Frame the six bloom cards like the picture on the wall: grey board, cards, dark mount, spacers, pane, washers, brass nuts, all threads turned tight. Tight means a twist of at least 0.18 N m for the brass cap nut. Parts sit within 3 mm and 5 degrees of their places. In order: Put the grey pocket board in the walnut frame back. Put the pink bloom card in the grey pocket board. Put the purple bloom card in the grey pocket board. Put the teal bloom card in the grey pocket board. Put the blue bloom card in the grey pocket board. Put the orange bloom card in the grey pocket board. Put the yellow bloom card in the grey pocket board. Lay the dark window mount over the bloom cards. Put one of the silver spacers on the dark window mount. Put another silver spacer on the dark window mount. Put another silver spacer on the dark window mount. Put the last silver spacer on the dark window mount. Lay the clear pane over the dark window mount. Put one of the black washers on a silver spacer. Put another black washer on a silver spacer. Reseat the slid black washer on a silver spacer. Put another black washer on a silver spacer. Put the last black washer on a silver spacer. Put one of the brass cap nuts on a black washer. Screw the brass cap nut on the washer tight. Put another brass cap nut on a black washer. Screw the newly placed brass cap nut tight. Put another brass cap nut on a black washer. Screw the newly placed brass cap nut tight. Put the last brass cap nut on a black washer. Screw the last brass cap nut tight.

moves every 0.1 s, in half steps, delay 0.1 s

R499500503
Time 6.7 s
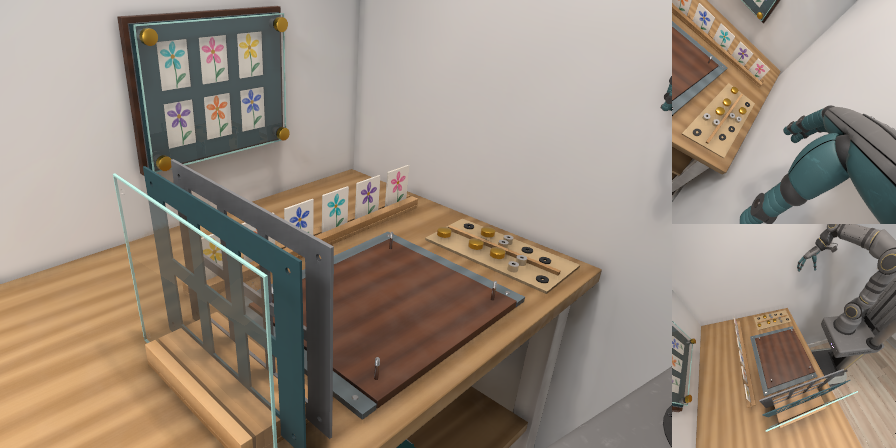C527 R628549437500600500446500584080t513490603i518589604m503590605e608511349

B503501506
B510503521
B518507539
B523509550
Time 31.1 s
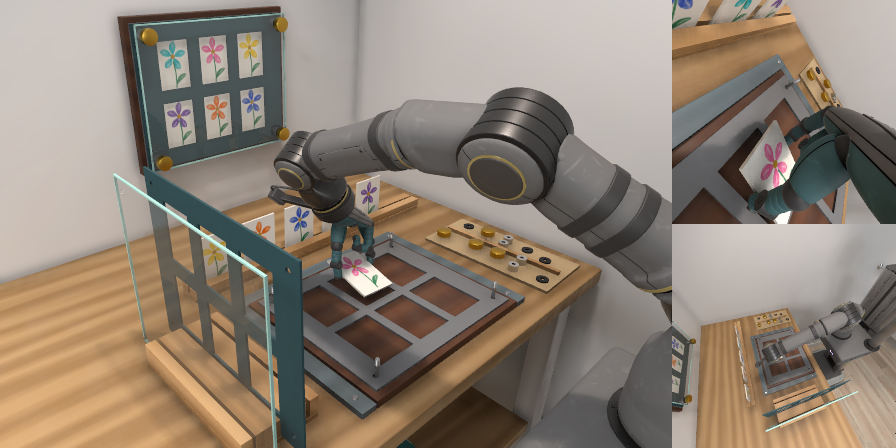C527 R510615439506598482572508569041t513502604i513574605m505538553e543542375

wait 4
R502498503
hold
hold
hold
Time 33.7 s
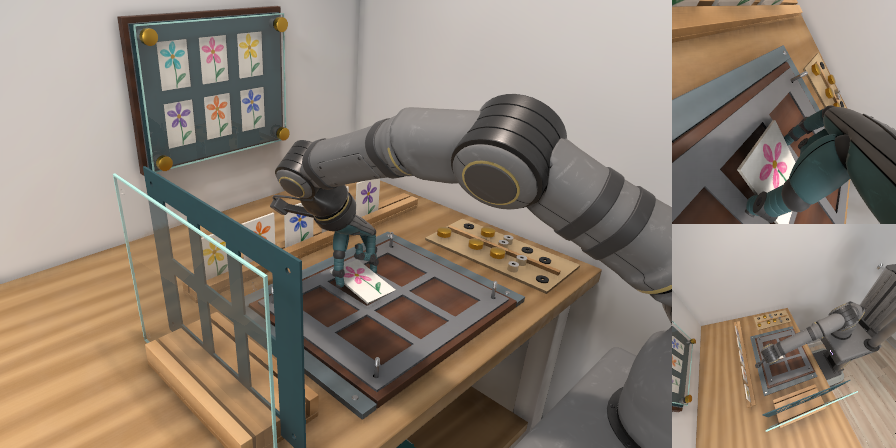C527 R512618439508598480572508568045t513499604i513576605m505538553e543544376

Rt500497500m500499506
Rm500499507
Rm500500505
R501482506500498500500t500498500i500503500m500500504
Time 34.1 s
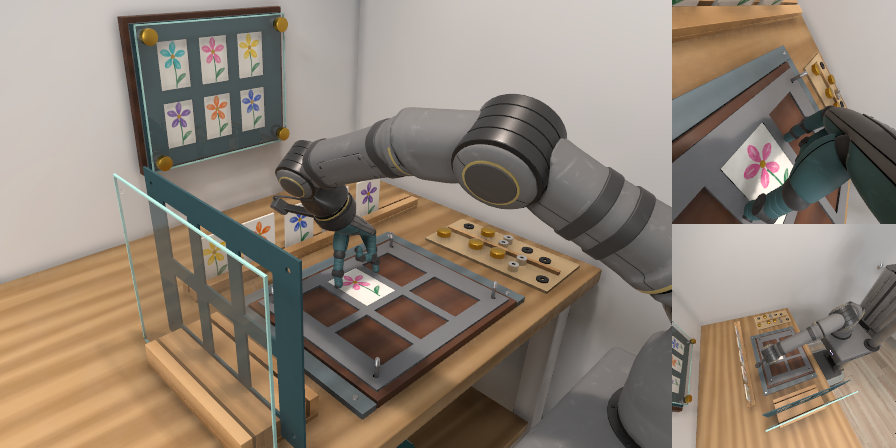C527 R512618439508598480572508568050t513496604i513582605m505536559e543544376

R504454514501496502500
R510438543500486504500
R519440584502470508500
R528452614507454507500
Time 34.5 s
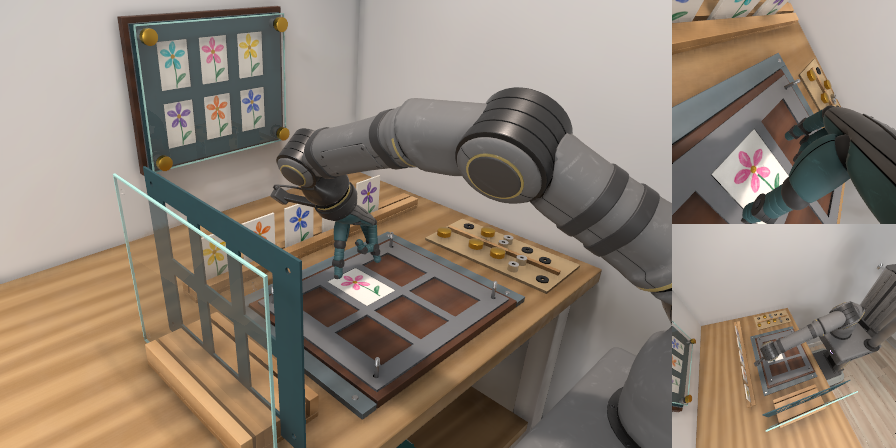C527 R512613441508598480571508570054t513494604i513585605m505536562e544542376

R532462624510444505500
R531466615515438502500
R530468602518436498500
R527470586520436495500
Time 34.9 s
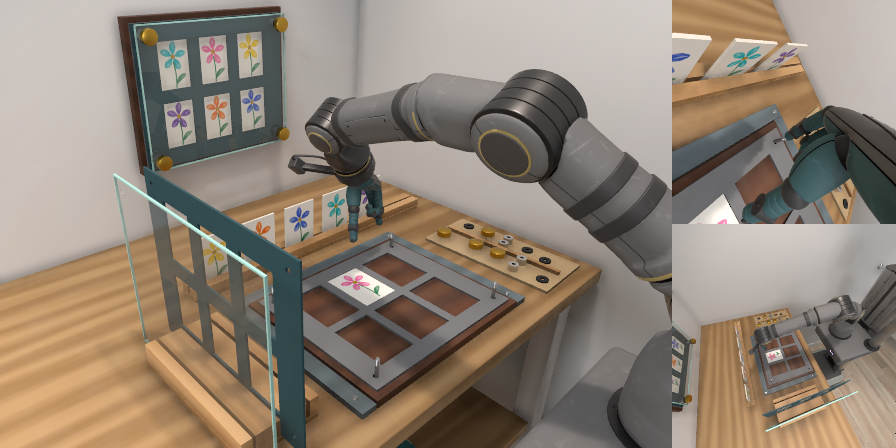C527 R517606462510599488544506589054t513494604i513585605m505536562e550537382

R524472577522436494500
R523474568523438491500
R521476560523438491500
R519478554523438488500
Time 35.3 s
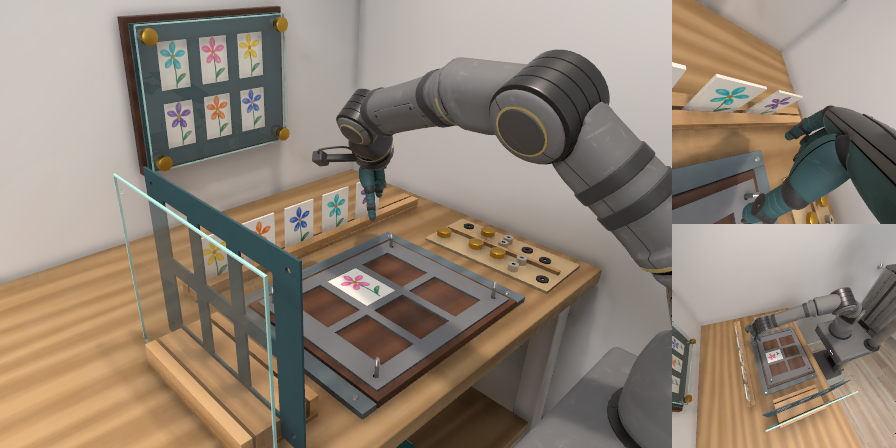C527 R520602473514599502515495599054t513494604i513585605m505536562e553534382

R519480550523440488500
R517482546525440487500
R516484542525440487500
R516486537525440487500
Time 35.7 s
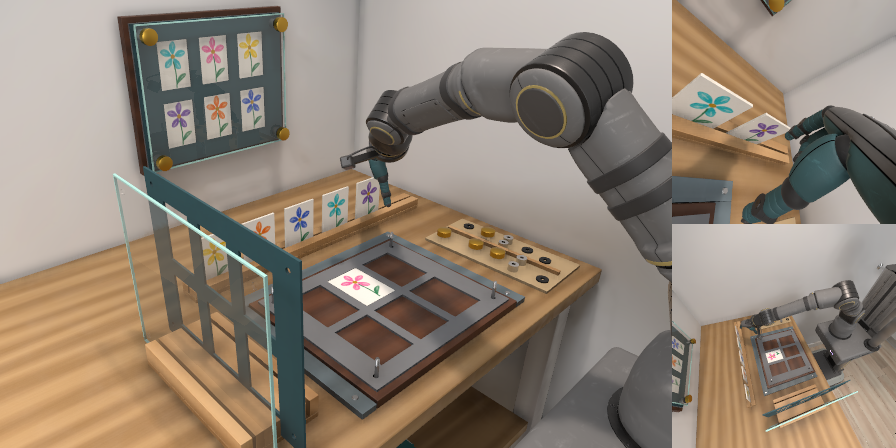C527 R524598484517596523476481595054t513494604i513585605m505536562e559529383

R514486534525440487500
R512488530526442484500
R513490529527442483500
R511492526527442483500
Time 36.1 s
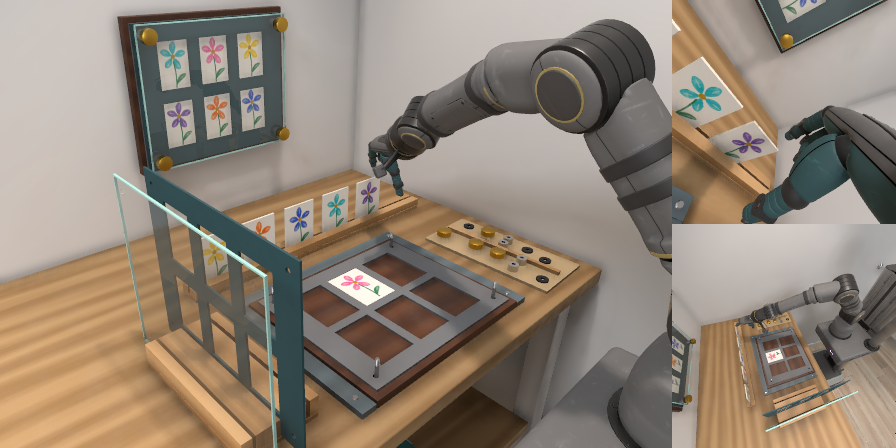C527 R526596490514590542444472578054t513494604i513585605m505536562e564527386

R512494523527442483500
R511496521528442485500
R511500517527442483500
R509502515527442483500
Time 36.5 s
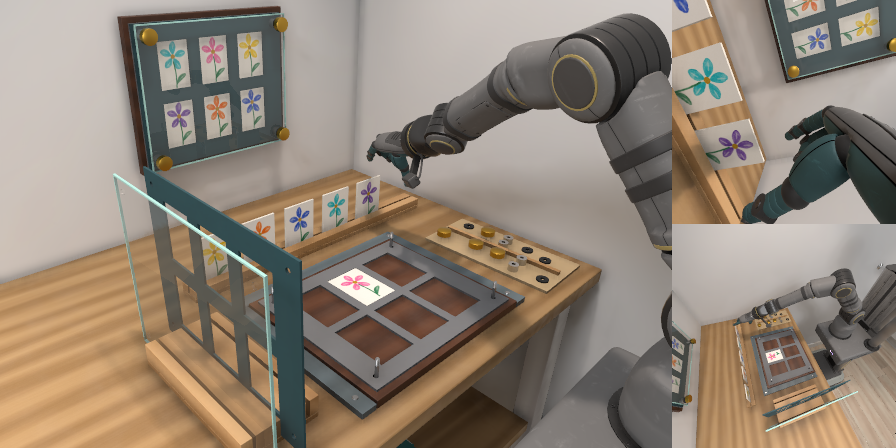C527 R527594494506581559420468551054t513494604i513585605m505536562e569526390

R508504514527444483500
R510506513528444485500
R508508509530444484500
R507510507530444484500
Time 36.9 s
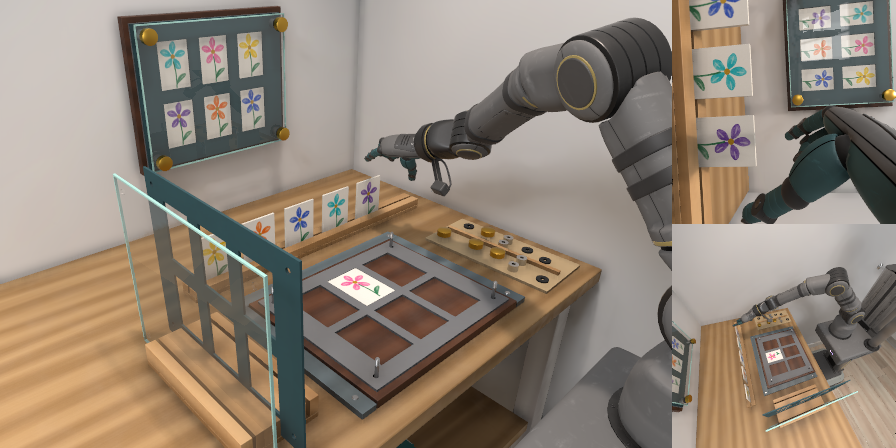C527 R528595497492570571406471518054t513494604i513585605m505536562e571529395

R506512506530444484500
R507514503529444482500
R504518500529444482500
R505520497530442484500
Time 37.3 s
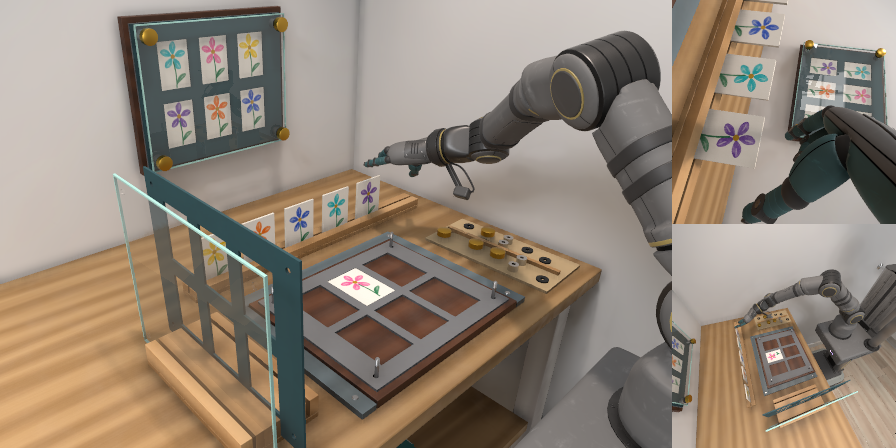C527 R528596498475559577403481484054t513494604i513585605m505536562e573533401

R503524493529442487500
R503528489528442488500
R498532482526442489500
R491536485522448494500
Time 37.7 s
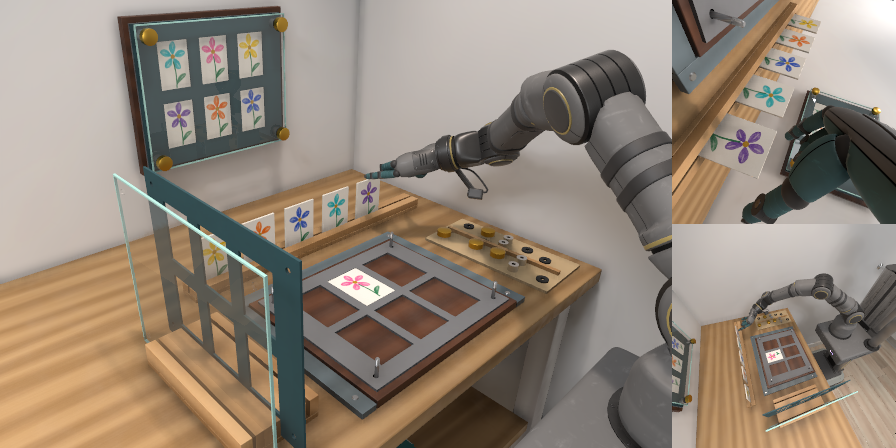C527 R528600496455549574413494451054t513494604i513585605m505536562e574540408

R478540495515458498500
R471538506508472502500
R471530513
R479520515
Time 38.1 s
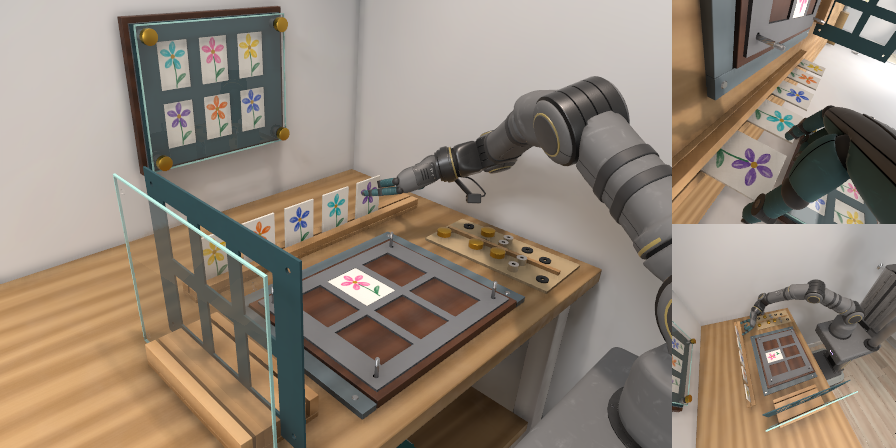C527 R524606495439544566426500432054t513494604i513585605m505536562e574550413

hold
hold
hold
hold
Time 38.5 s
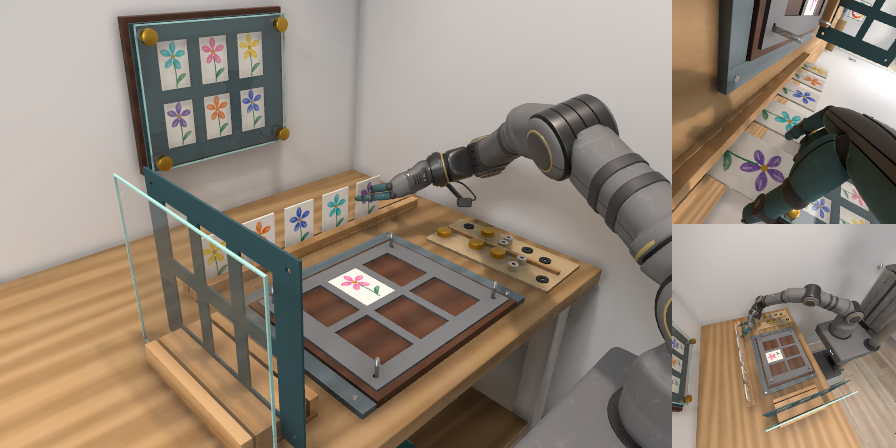C527 R522608497438544565427500432054t513494604i513585605m505536562e574552414

R494504506
R488508512
R483512518
R483512518
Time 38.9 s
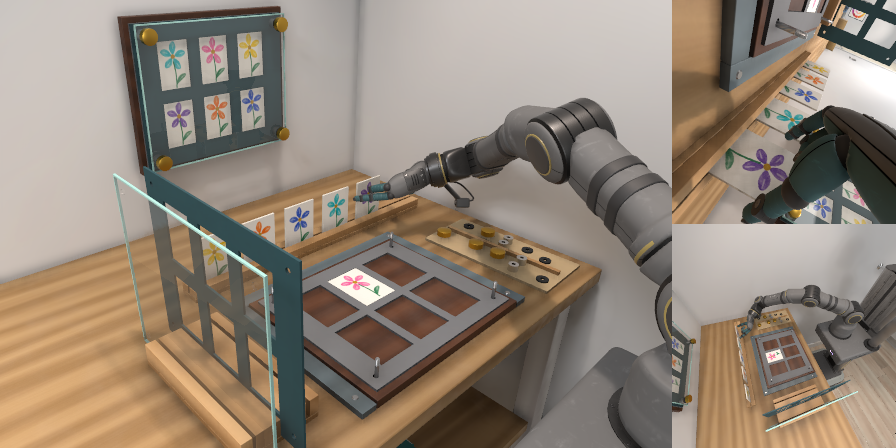C527 R521609498438544565427500432054t513494604i513585605m505536562e574555415

R487508513
R493504507
hold
hold
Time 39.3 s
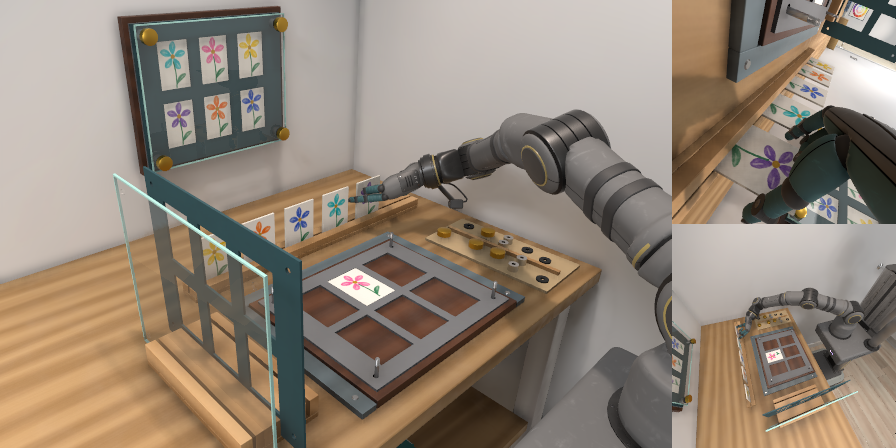C527 R519610500438544565427500432054t513494604i513585605m505536562e574558416

hold
Rt500504500i500497500
Rt500507500i500495500
Ri500495500
R500498500502500499500t500506500i500495500
Rt500507500i500495500
R500496500500500500500t500507500i500495500
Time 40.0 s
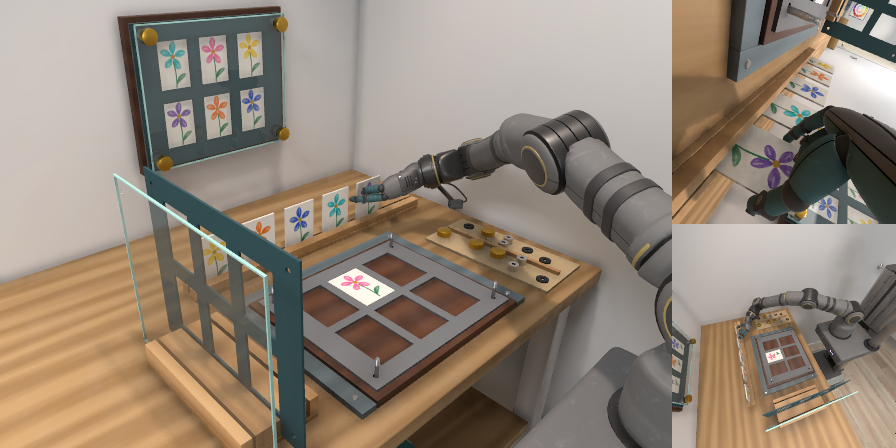C527 R519610500438544566427500432042t513502604i513578605m505536562e574557416

R500478500t500502500i500499500
R500458496t500505501i500494501
R493446476493498493500t500510501i500490501m500500497
R486450450484496486500t500512500i500488500
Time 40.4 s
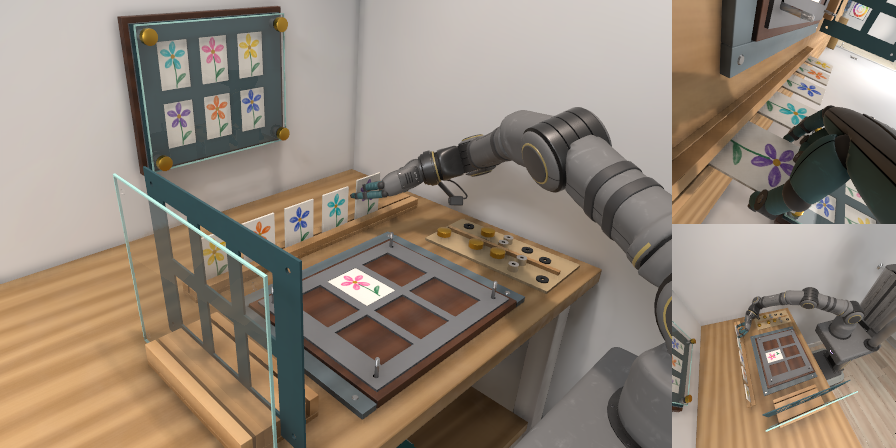C527 R519606500438544565427500432040t513504604i513577605m505536562e573554415

R473462414473494475500i501489500
R464476384463494466500m500500497
R462488366457494461500
R464496358453494458500m500500497
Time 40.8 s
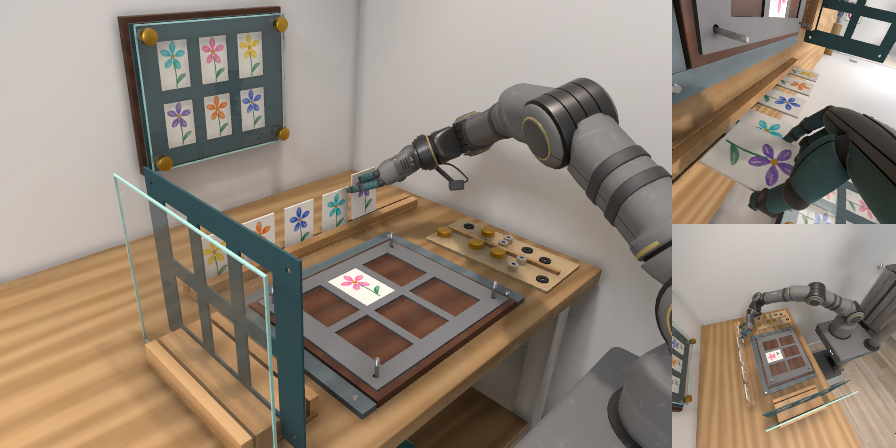C527 R515601486444561556429499430039t512504605i513576605m505536558e568541405

R468502357452496457500
R473506357451498455500t501511500m500500497e462460427
R477510357451500455500
R480514357453502454500
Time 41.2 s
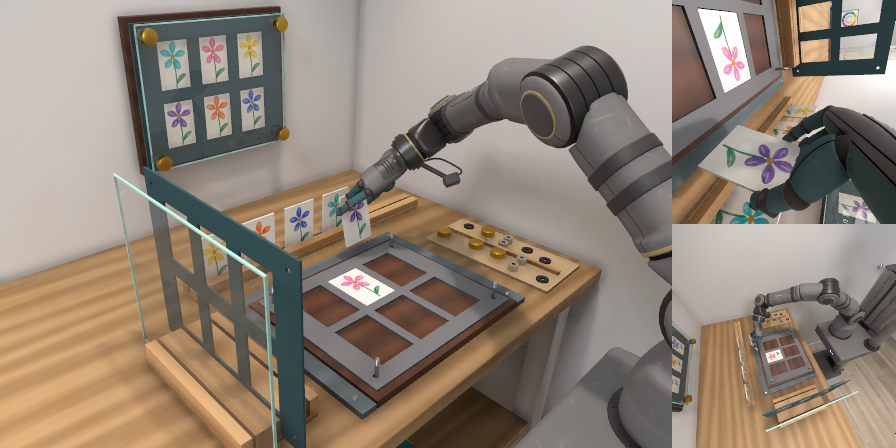C527 R510602462461585536430498429039t513504605i513576605m505536555e562533393

R486520359453504454500
R493524359454504453500m500501499
R499526357456506452500
R505528356457506449500
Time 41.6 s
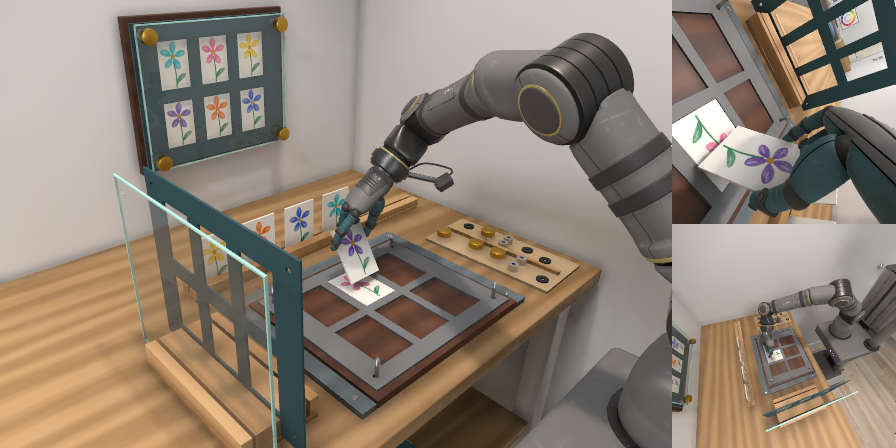C527 R509606438485598513428498431039t513504605i513576605m505537553e558530384

R513530353461506449500
R519532359464506449500
R518536388475504459500
R515540425482502471500
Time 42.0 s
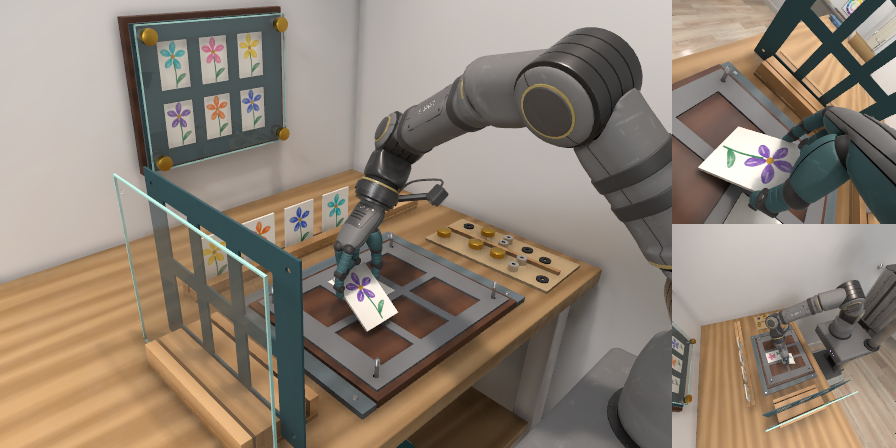C527 R512611414513599492426504433040t513504605i513576605m505537553e556528376

R509532461
hold
hold
hold
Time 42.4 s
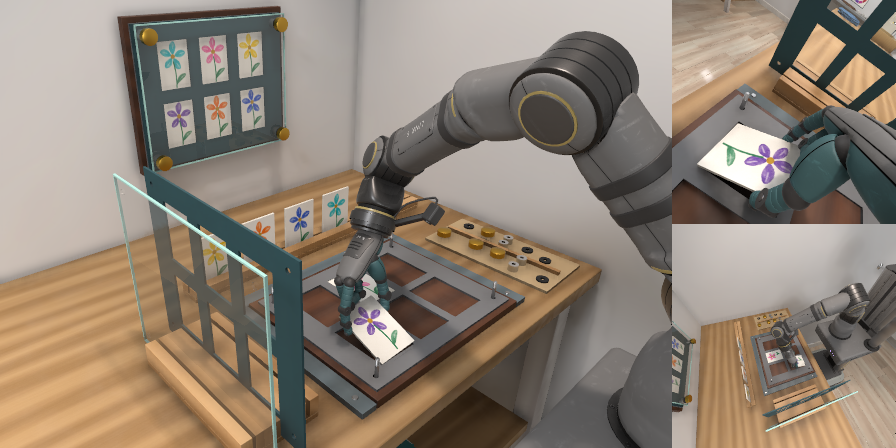C527 R514616407522597487426508433040t513504605i513576605m505537553e554529375

hold
R499502503495500496500
R499504506491502494500
R497506507488502491500
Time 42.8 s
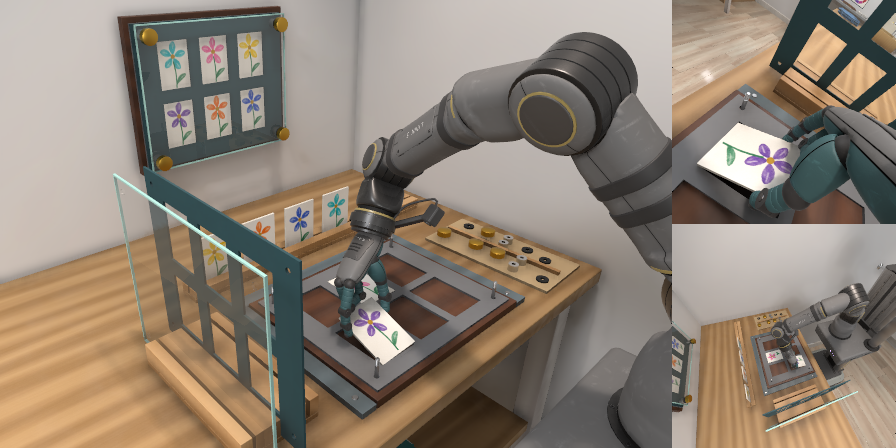C527 R513616407523596486426508433040t513504605i513576605m505537553e553530375

R495506508486502490500
R495506508485502488500
R495506508486502490500
R497508507490502492500
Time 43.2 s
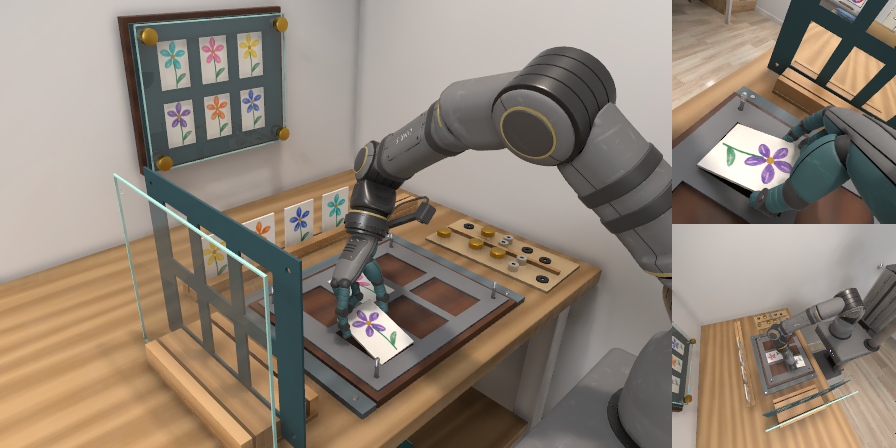C527 R513617407529593478426507434040t513504605i513576605m505537553e551535379

R499508503492500495500
R501506497496500498500
R501504494
R501504494
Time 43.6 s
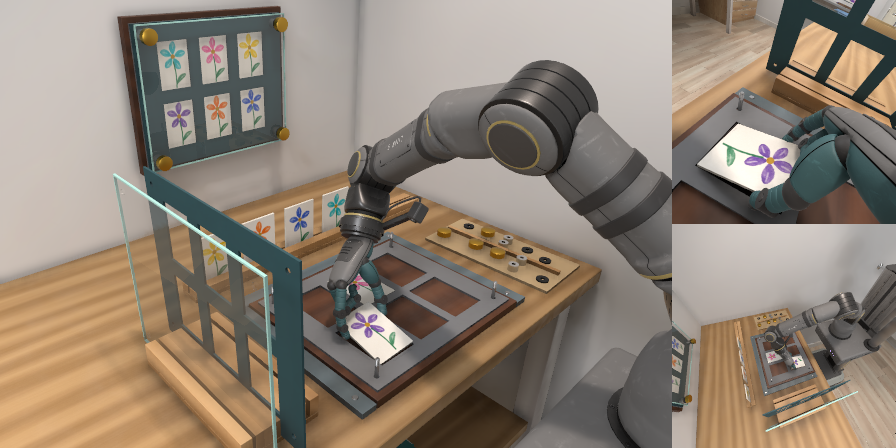C527 R513618408531591474426507434040t513504605i513576605m505537553e550537380

Rt502511500
R502502499
hold
hold
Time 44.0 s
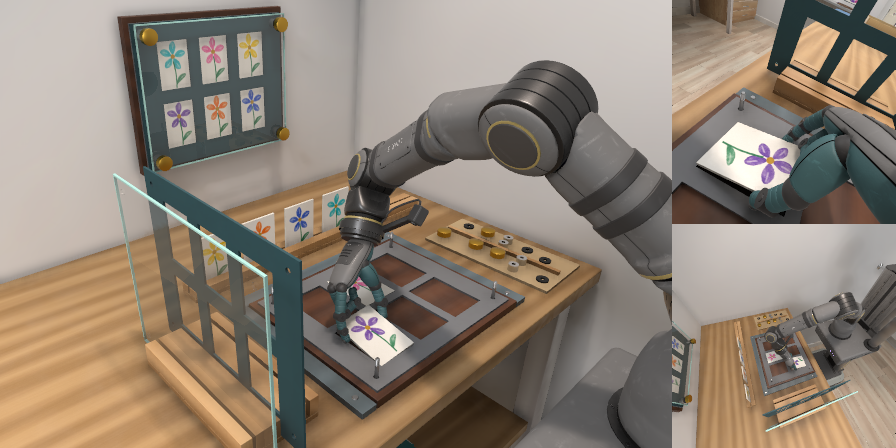C527 R513619407531591474426507434040t513504605i513576605m505537553e549537380

hold
Rt501509500i500492500
Rt500503500i500497500
Rt500499500i500501500
Rt500499500i500501500
Rt500498500i500502500
Rt500498500i500502500
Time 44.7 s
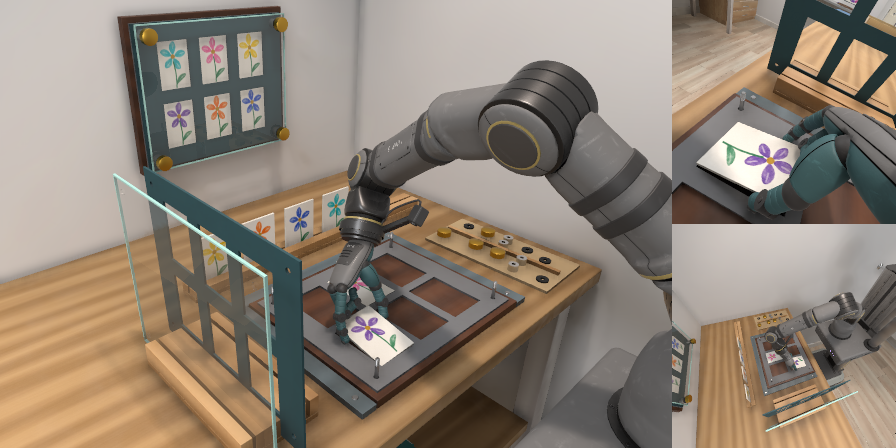C527 R513619407531591474426507434043t513502604i513578605m505537553e549537380

Rt500495500i500505500m500500501
Ri500504500m500499505
Ri500502500m500499506
Rm500499506
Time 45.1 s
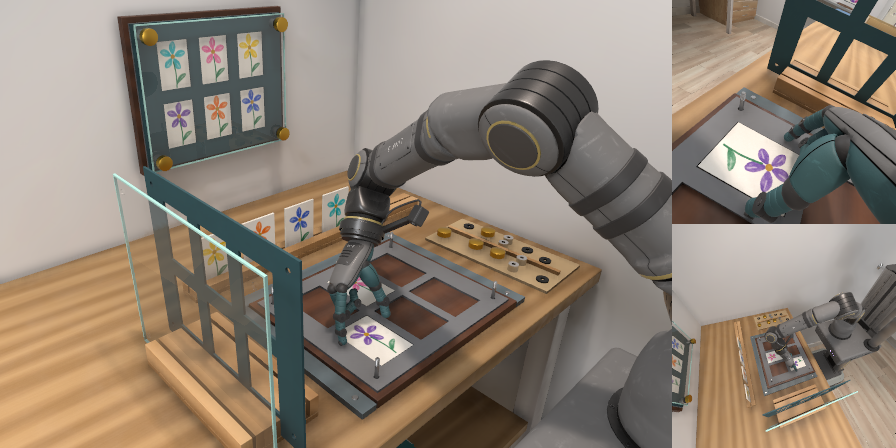C527 R513619407531591474426507434049t513497604i513583605m505536557e549537380

R500484504501498502500t500497500i500502500m500500505
R502458511502498503500t500497500
R504446530508496514500
R507460561518494529500
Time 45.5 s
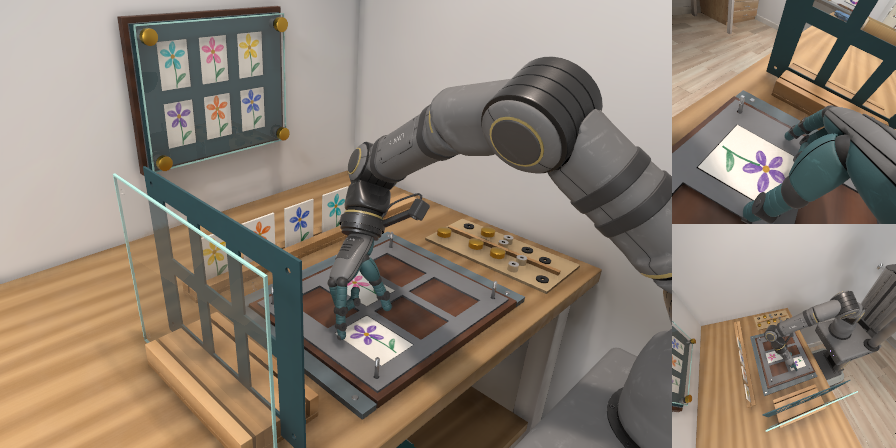C527 R513614408529593476426506433053t513494604i513585605m505536562e551534379

R509480591526492543500
R510494607533490550500
R511496609537490552500
R511496609540492553500
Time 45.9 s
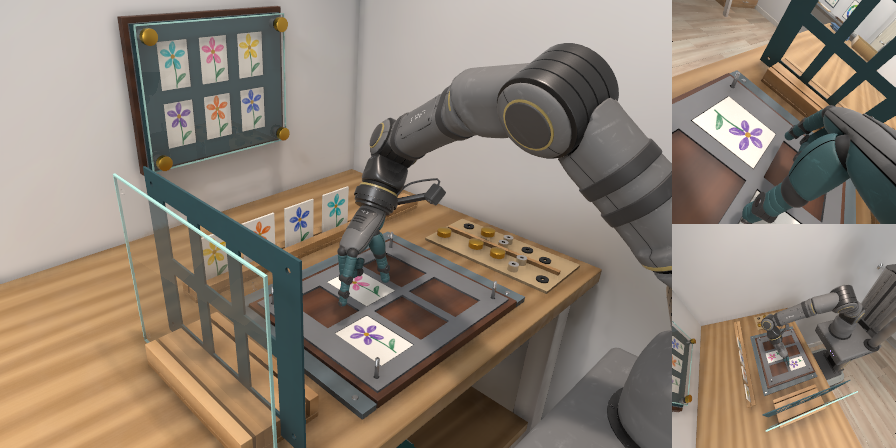C527 R513612422509599490429499430054t513494604i513585605m505536562e554533382

R508494605541494552500
R507494604541496552500
R506492602543496551500
R505490600545498550500
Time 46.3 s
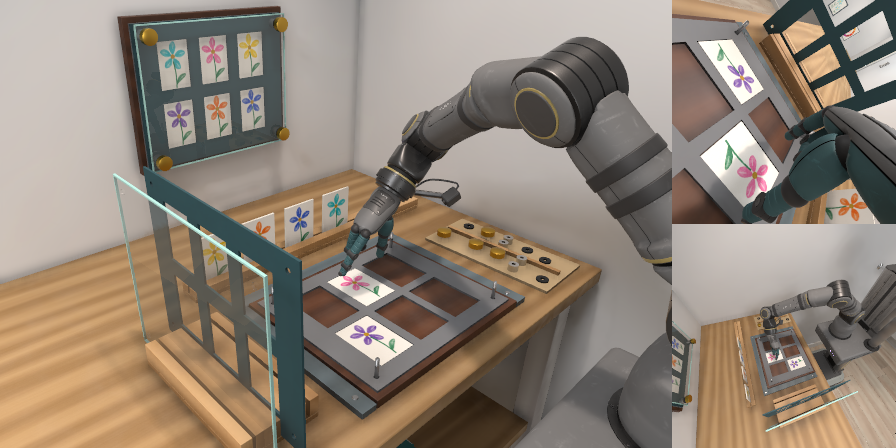C527 R513611439480597512432495427054t513494604i513585605m505536562e559532388

R503490597545500550500
R501488593546504547500
R501488593547506546500
R499488590548508543500
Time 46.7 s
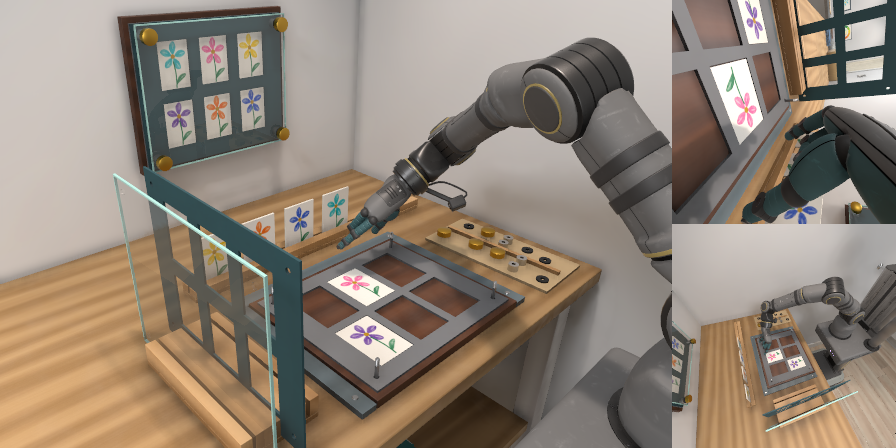C527 R512609456455582534434494426054t513494604i513585605m505536562e563533394

R498488588548512543500
R493486584549514541500
R487492578544514534500
R477502573535512526500
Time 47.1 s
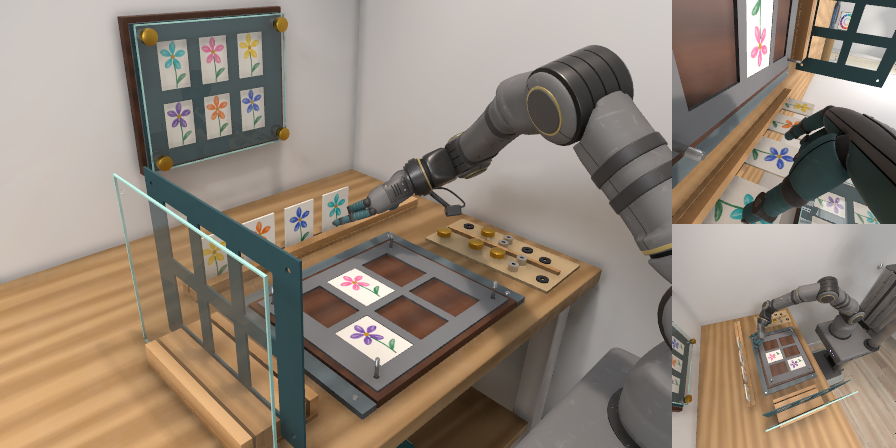C527 R511606471440558556430497428054t513494604i513585605m505536562e566535399

R472512562524508516500
R472514546
R480512529
R488506515
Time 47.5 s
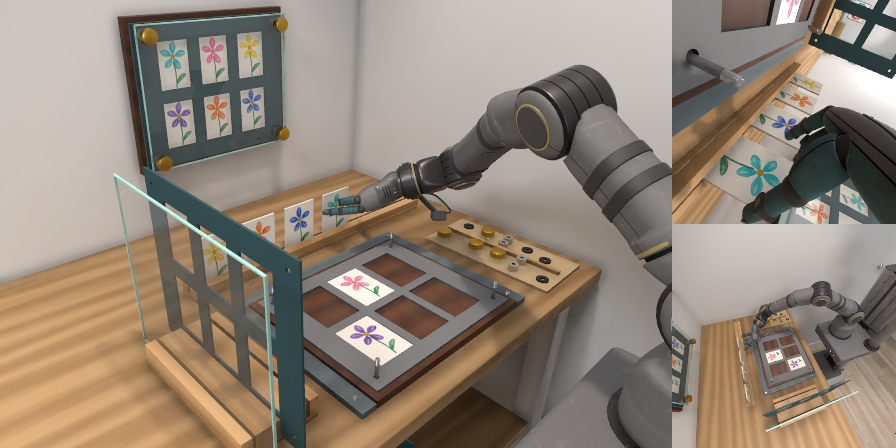C527 R506608481438544565427500431054t513494604i513585605m505536562e566543405

hold
hold
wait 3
R496504505
R491508512
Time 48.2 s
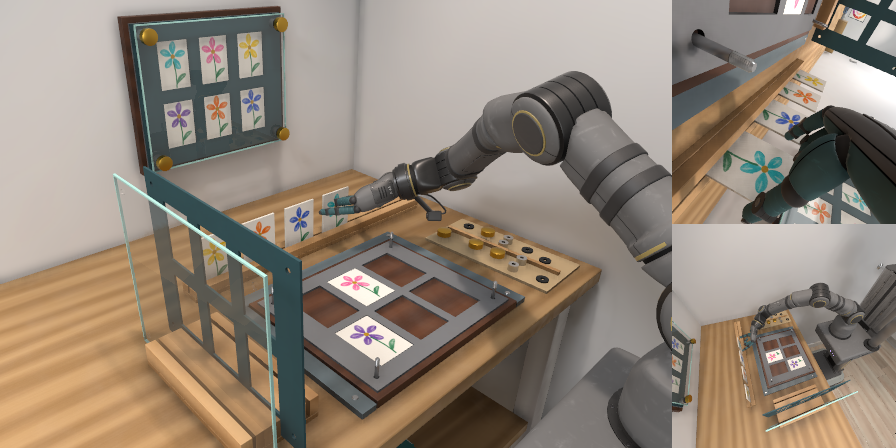C527 R506608482438544565427500431054t513494604i513585605m505536562e565544405

R485512518
R485512518
R490508514
hold
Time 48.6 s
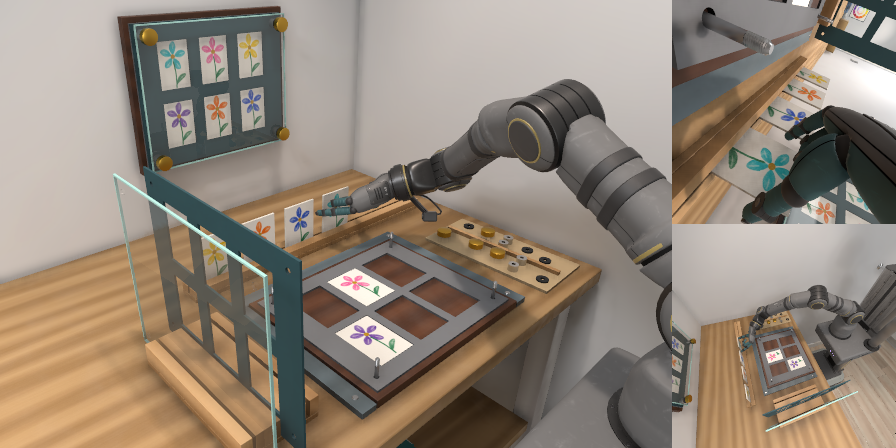C527 R503610484438544565427500431054t513494604i513585605m505536562e565547407

hold
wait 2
Rt500505500i500494500
hold
Rt500505500i500495500
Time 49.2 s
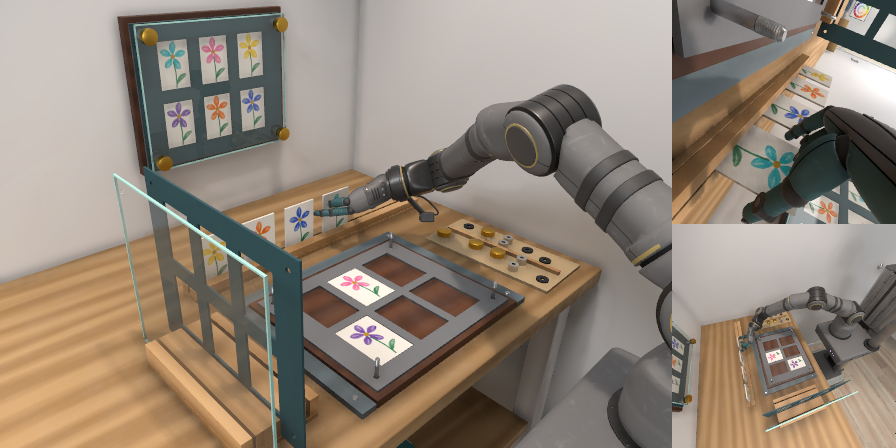C527 R503610485438544565427500431052t513495605i513583605m505536562e565548407

Rt500504500i500495500
Rt500505500i500495500
R500496500t500505500i500495500
R500476500t500501500i500499500
R501456497499500498500t500505500i500495500m500500499
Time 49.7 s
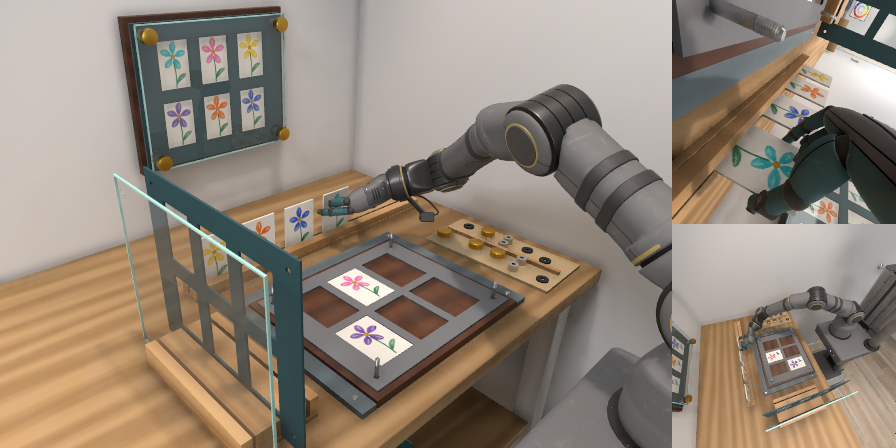C527 R503609485438544565427500431042t513502604i513576605m505536562e565547407

R501448486492496495500t500509501i500490501m500500497
R501452471482494490500t500511500i500488500
R500468451469490484500m500500497
R498480433459486476500t500512500i501488500m500500497
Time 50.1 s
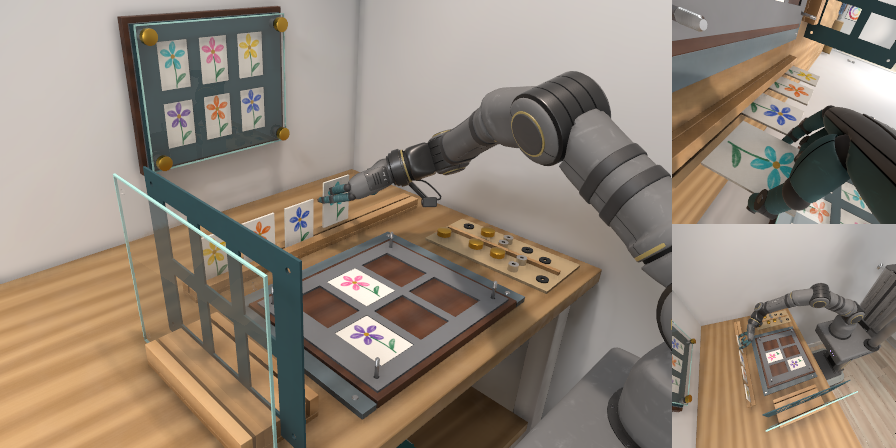C527 R503603482439549562429499430040t513502605i512574605m505536559e565543405

R496490420453484470500i501489500
R494496414451486467500m500500497
R491500409451488462500
R489504406451490459500
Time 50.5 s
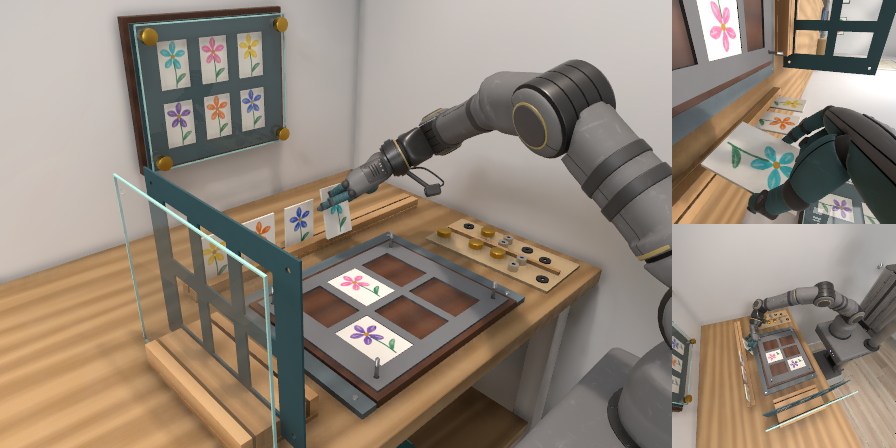C527 R502602469444572541434491426040t513502604i513574605m505537556e564540401

R486508405450492458500m500500498
R485512403452496457500
R482516406453498454500
R479520405453500451500m500501499
